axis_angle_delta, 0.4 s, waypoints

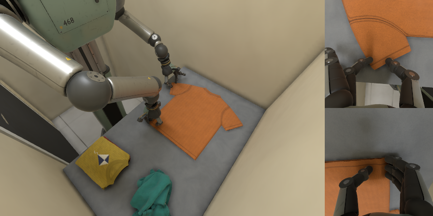R 356 56 19, 0 0 -100, -100 -1 0, 28, tips 0 -24 145, 23 22 146, 0 22 147, -23 22 147. L 255 357 20, 40 4 -92, 0 -100 -5, 29, tips 0 25 145, 23 -100 132, 0 -22 146, -23 -100 132. Base. Camera 692 -236 785, -39 42 -82, 75 66 -2

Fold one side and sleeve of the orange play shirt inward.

right position: 0.5 0.0 -0.2; rotation: -0.98 0.18 -0.02 0.5; gripper: 1.5; thumb: 0.0 0.7 0.0; index: 0.0 -0.5 0.0; middle: 0.0 -0.7 0.0; ring: 0.0 -0.7 0.0
left position: 0.0 0.2 -0.3; rotation: 0.85 0.45 0.28 0.5; gripper: 0.7; thumb: 0.0 -0.5 0.0; index: 0.0 -0.3 -0.3; middle: 0.0 0.6 0.0; ring: 0.0 -0.3 -0.3
base: 0.0 0.0 0.0
